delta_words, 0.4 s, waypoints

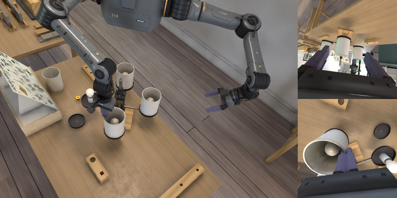R -107 875 595, 0 100 1, -94 0 35, 3. L 419 835 687, -78 62 7, -10 0 -100, 94. Base. Camera 1145, 10 77 63, 99 -12 0

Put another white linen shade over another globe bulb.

R right 0 cw 1 open 21 L right 0 tipaway 0 open 1 B500500500
